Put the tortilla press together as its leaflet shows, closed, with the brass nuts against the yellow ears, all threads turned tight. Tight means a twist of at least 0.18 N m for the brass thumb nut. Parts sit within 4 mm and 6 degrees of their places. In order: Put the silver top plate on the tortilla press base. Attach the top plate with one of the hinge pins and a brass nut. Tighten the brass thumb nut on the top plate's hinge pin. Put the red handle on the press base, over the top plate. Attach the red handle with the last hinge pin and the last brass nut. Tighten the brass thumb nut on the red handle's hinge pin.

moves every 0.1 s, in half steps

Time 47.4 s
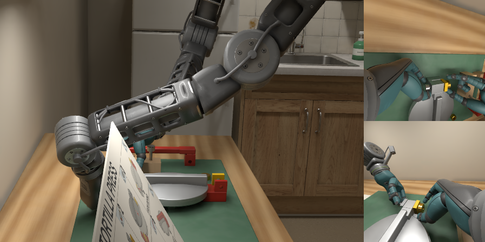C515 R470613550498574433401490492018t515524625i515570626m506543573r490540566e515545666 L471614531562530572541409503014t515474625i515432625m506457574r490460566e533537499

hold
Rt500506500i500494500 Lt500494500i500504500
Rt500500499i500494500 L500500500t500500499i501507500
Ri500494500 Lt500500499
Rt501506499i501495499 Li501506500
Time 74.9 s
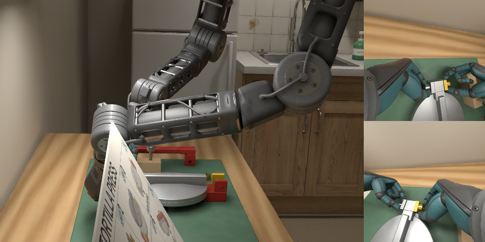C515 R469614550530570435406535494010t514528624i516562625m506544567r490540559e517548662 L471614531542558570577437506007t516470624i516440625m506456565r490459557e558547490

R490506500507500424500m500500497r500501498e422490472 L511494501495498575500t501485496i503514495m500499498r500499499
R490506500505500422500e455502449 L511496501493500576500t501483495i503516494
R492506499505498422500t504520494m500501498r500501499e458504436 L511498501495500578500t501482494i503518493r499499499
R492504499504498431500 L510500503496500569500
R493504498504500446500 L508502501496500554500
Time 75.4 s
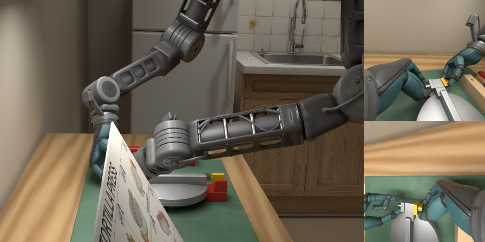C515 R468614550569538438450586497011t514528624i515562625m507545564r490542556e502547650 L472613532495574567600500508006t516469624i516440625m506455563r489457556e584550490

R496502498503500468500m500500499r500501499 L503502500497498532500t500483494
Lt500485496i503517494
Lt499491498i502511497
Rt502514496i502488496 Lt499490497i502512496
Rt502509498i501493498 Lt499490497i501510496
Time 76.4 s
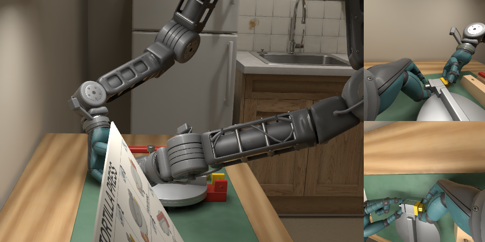C515 R468614550573529438462593498016t514524624i515566625m507545563r490543556e499547646 L472613532484573566599514509012t516473624i516437625m507455563r489457555e587550492

Rt500499500i500503500m500500502r500499502 Lt500501500i500496500m500500502r500501503
Ri500502500m500499506r500499505 Lm500502506r501502506
R500500500501500502500t501500500i500502500r500497506 L500500500500500497500t499500500m500501506r501502506
R503498500499500518500m500500506r500498506 L497500500501502482500m500501507r500501506
R503496500497500538500m500500506r500499505 L494500499503502462500m500500505r500500504
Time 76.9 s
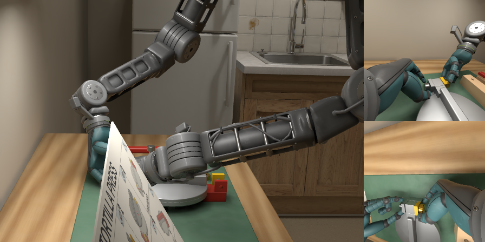C515 R468614550572532438457590498019t515523624i515570625m507544569r490540562e500547647 L472613532488574567599509508014t515474624i516432625m507456569r490460562e586550491

R507494502496500556500m500500502r500500504 L492500499504500444500m500501503r500500503
R507492502494500571500m500500502 L490502497505498428500m500500502r500500502
R510492500493500579500m500500502 L489502496506498419500m500500502
R509492498492500580500 L489504499507500418500i499500500
R512492499492500577500e609516514 L490506497507500421500
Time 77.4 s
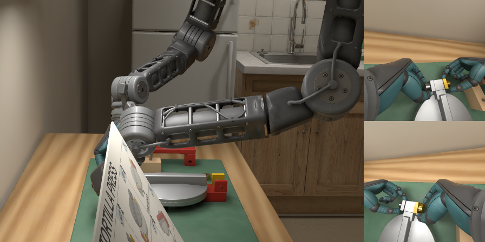C515 R469613550540566436412547494019t515523624i515570625m507543574r490540566e514547660 L471614531533563570585447507015t515474624i515432625m507457574r490460566e564548489

R510496500493500576500e629518493 L492506499505500425500
R511500501494502571500 L496506498506502432500
R508502501496502559500 L496506501506502442500
R507504502496502541500 L497504500502500458500
R504504502499500521500 L500502500500500480500
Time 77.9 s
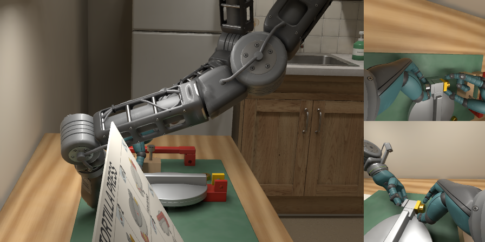C515 R470613550499574432401492493019t515523624i515570625m507544574r490540566e545550654 L471614531561531573543410503015t515474624i515432625m507457574r490459566e534538497

hold
hold
L499502498500500500500
hold
R500502500 L500500500
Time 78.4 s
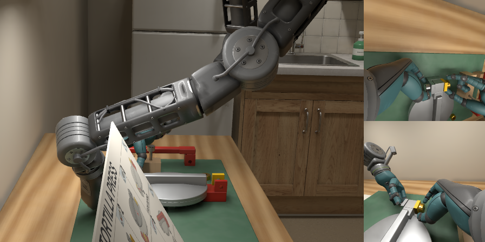C515 R470613550497574433401489492018t516524624i515570625m507544574r490540566e547550653 L471614531562530572540409503015t515474624i515432625m507457574r490459566e532537497

Rt499499501
Rt499503500i500497500 Lt500496500i501505500
Rt499504500
Rt500505500i500496500 Li500505500
Rt500504500i499496500 Lt500497500i500505500
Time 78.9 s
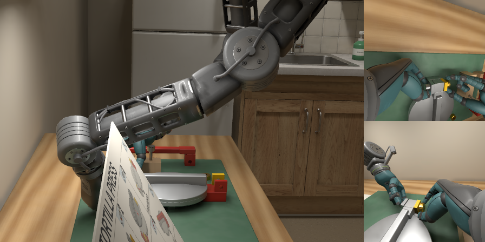C515 R470613550497574433401489492013t515527624i516567625m507544574r490540566e547550653 L471614531562530572540409503009t515471624i516437626m507457574r490459566e533537497

Rt500504500i500496500 Lt500501500i500505500
Rt500502500i500499500 Li500502500
Rt501510498i501492498m500500499r500500499 Lt500493498i501507497m500500499
Rt502517495i502485495m500500497r500500497 Lt501485496i502514494m500500497r500500497
R500500500500500497500t502520493i503482494 L500500500500500503500t502480494i504519492
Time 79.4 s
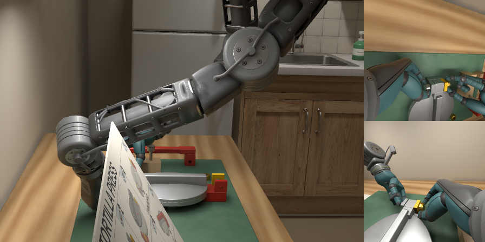C515 R470613550497574433401489492010t515529624i515565625m507544573r490540565e547550653 L471614531562530572540409503007t515471624i516440625m507457573r490459565e533537497

R494498499501500482500t502521493i503481494m500500497r500500497 L500498500498500517500i503518493m500500497r500500497
R492498499502500463500m500500497r500500497 L502496499495500536500m500500497r500500497
R490500497504500446500m500500497e369492546 L504494502495500555500m500500497
R489502499507500434500m500500497r500500497 L506492501496500566500m500500497r500500497
R488504501508500425500 L508492501497500574500
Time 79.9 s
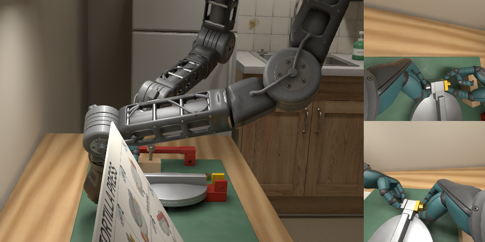C515 R469613550524572434404526493009t514529624i515564625m507544568r490540560e523549661 L471614531547553571571430506006t515470624i516441625m507456568r490459560e553545490

R490506500508500423500m500500497r500501497e395484488 L510494503495500578500m500500497r500499497
R491508502507498421500e417490468 L511494501495500578500
R491508502507498418500m500500497r500501498e432494452 L511496501495500578500m500500497r500499498
R493508501507500424500 L512500503495500575500e586502504
R494506499505500435500 L510502503495500565500t501482494m500499498r500499499
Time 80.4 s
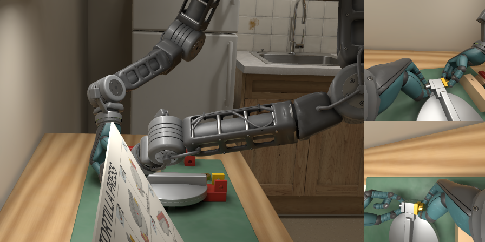C515 R468614550566543438444582497010t514529624i515563625m507544564r490541557e502546653 L472613532500574568599493507006t516469624i516440625m507456565r490458557e581549489

R497504500504498454500i503483494m500501499r500502499 L508504501496498546500
R497502500502498476500 L504504499498498524500
Lt501484495i503517494m500499499r500499499
Lt500487496i503515495
Lt499493498i501509497
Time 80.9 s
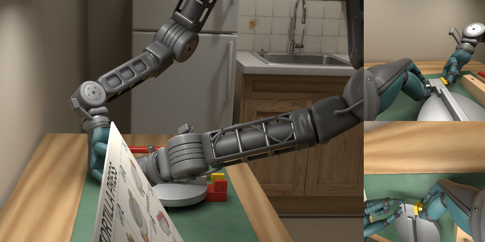C515 R468614550574528439463593498010t514529624i516564625m507545563r490543556e498546646 L472613532484573566599515508007t516469624i516440625m507455563r490457556e587549490

Rt502513497i501489497 Lt499496499i500505498
Rt500502500i500498500 Lt500499500i500501500
Rt500498500i500502500 Lt500501500i500499500
Rt500497500i500504500 Lt500503500i500497500
Rt500496500i500504500 Lt500504500i500497500
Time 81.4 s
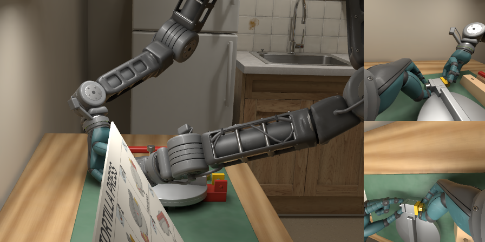C515 R468614550574528439463593498015t514526625i516567625m507545563r490543556e498546646 L472613531484573566599514508011t516472624i515437625m507455563r490457555e587549490

Rt500497500
Rt500497500m500499505r500498504 Lt500501500i500497500m500500502r500502503
Rt501498500i500501500m500500506r500497506 Lt499500500m500501506r500501505
Rm499500506r500498508 Li499498500r500501505
Rm499500506 Lm499500506r500501506
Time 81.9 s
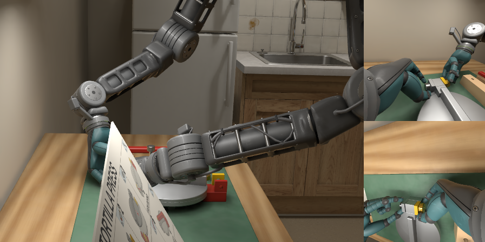C515 R468614550574528439463593498019t515523625i516570625m506544569r490540563e498546646 L472613532484573566599514508014t515474624i515433625m507456568r490458561e587549490

R502500499501500507500m500500502r500500504 L498500501501500492500i500499500r500501505
R503498500498500527500m500500502 L496500501503500475500r500501504
R504496502496500546500m500500502 L492500499504500454500m500500502
R504492502495502565500 L492500499505500435500m500500502
R506492501493502576500m500500502 L490502497505500425500
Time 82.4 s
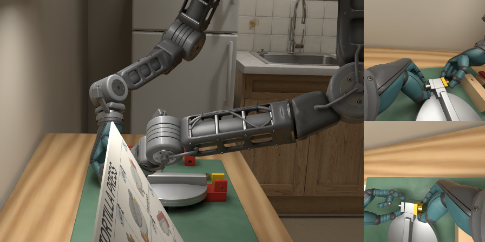C515 R468614550558553438430572496019t515523625i516570625m506544573r490540565e504546655 L472613532512572569597476507015t515474624i515432625m506455572r490459565e578549488

R510492500493500579500 L489504496506500419500m500500502r500500501
R512492499492500577500e594516526 L489506499506500419500
R509492498492500577500e616520506 L490506497505500422500m500501501
R510498500492500575500 L494508499505500425500m500501501
R508500501495502565500 L494506499505500435500
